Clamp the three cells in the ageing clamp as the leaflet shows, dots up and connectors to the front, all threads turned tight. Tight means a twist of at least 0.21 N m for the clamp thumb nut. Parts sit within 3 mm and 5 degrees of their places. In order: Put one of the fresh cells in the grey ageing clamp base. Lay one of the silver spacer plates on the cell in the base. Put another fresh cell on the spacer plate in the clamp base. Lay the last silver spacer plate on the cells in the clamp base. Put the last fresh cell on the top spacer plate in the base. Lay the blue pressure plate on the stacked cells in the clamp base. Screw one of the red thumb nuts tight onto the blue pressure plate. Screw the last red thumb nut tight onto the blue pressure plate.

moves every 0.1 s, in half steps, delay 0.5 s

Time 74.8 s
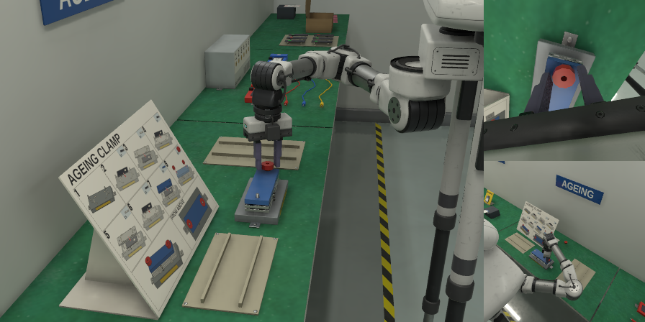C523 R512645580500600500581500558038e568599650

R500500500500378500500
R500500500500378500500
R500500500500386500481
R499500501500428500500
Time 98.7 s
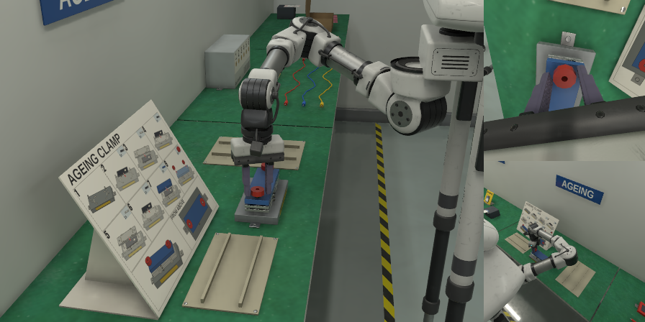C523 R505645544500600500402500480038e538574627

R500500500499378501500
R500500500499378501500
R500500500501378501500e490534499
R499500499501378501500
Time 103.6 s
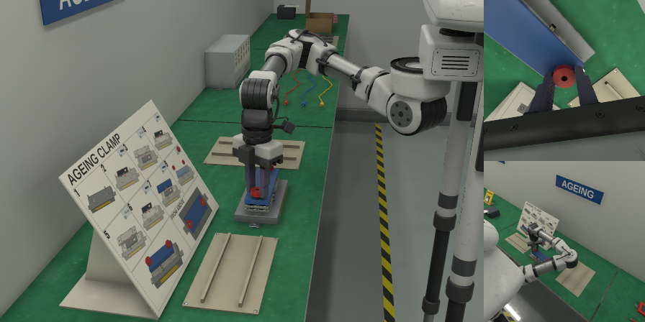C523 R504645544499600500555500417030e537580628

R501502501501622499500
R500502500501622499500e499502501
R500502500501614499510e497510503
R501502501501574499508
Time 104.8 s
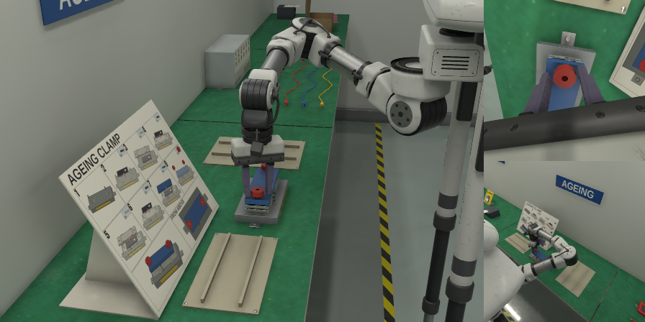C523 R505645544500600500402500480038e538574627

R500500500500380500500
R499500499500378500500
R500500500500378500500e492538506
R500500500499378501500
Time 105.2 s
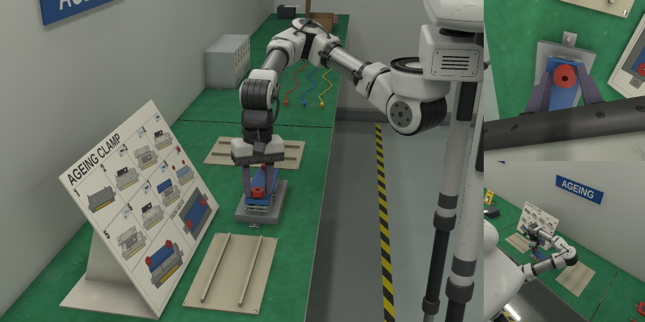C523 R505645544500600500409500459038e538577628

R500500500499378501500
R500500500500378500500
R500500500500378500500
R500500500500378500500
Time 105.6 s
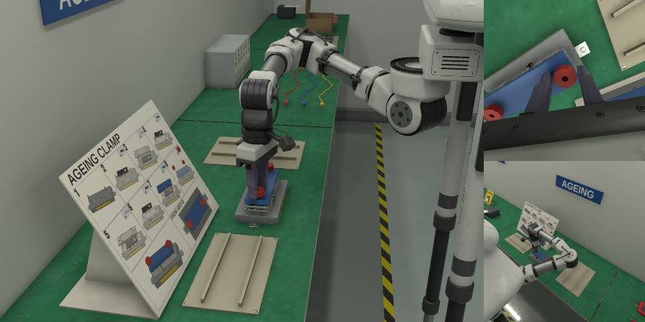C523 R504645544500600500472500404038e536584628

R500500500499380501500
R500500500499380501500
R500500500500378500500
R500500500501378501500
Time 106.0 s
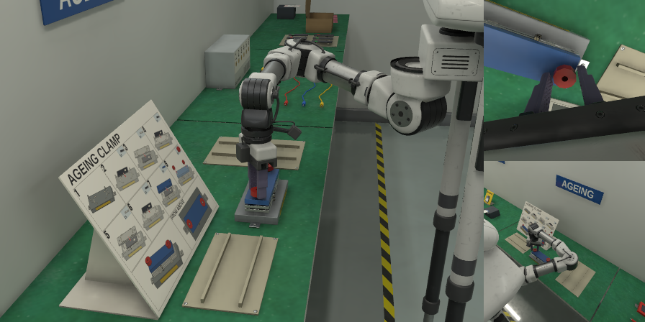C523 R505645544500600500555500417038e535590629

R499500499500378500500
R500500500500378500500e496526499
R499500501500378500500
R500500500499378501500
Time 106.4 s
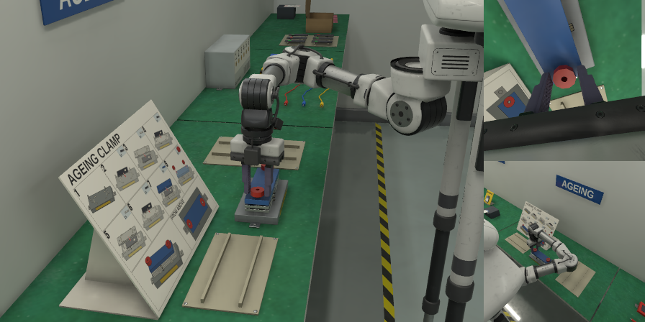C523 R505645544500600500600500499038e534594629

R500500500500380500500e499504499
R500500500500380500500e503482503
R500500500500378500500
R500500500500378500500
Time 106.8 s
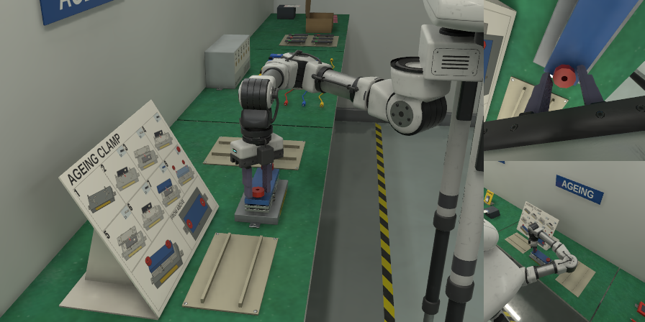C523 R505645544500600500573500569038e533599629

R500500500499378501500
R499500501499378501500
R500500500501386501481
R500500500501428501500
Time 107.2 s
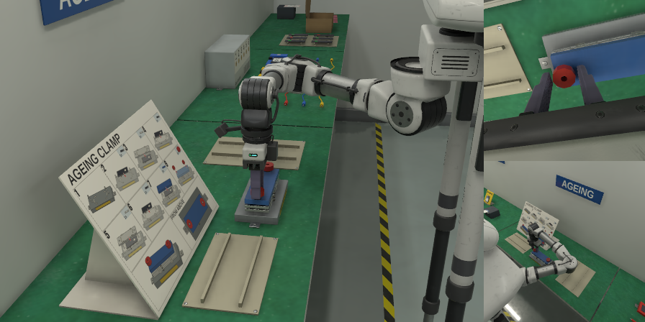C523 R504645544500600500495500600038e534598629

R500500500500472500500
R500500500
hold
hold
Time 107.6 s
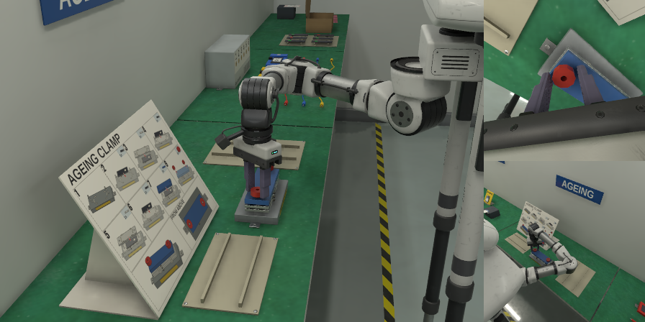C523 R504645544500600500420500561038e533601628

hold
hold
R500500500500548500500
R500500500500596500500
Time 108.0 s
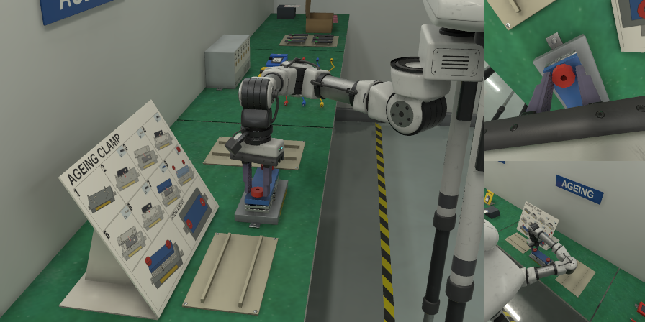C523 R505645544500600500409500542030e533602628

R500500500500620500500
R497500500501620499500
R499500501501622499500
R499500501500622500500
R499500501500622500500e503486500
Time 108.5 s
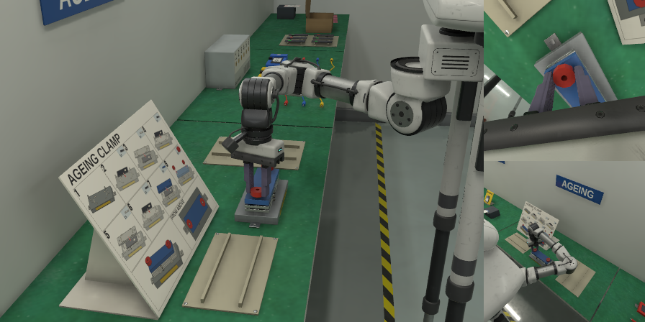C523 R505645544500600500427500569030e533600629

R499500501500622500500
R499500501501622499500
R499500501501622499500
R499500501501622499500
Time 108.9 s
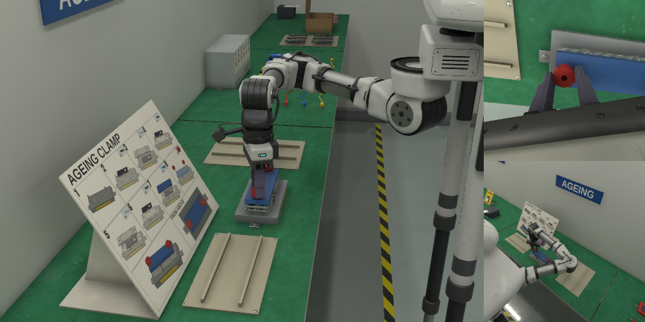C523 R505645544500600500505500600030e534596629

R499502501501622499500
R500502503501622499500
R500502503501622499500e504476499
R500502503500622497500
